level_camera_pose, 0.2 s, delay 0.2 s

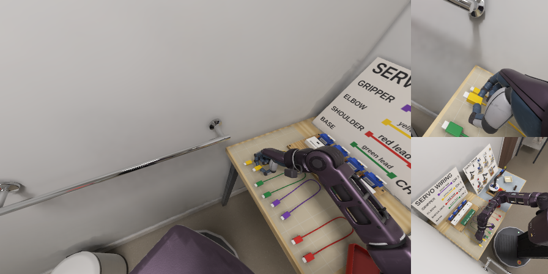R 187 487 252, -32 94 -13, -38 0 92, 4, tips 15 26 90, 15 49 91, 5 37 57, -8 34 52, -18 33 47. Base. Camera 1345, 0 78 63, 100 0 0
R547622313468594487462500592004t500500500i500500500m500500500r500500500l500500500 B500500500

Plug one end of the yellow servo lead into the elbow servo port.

R550620314472595489462499592000t501503499i501496499m500500498r500501498l500501499
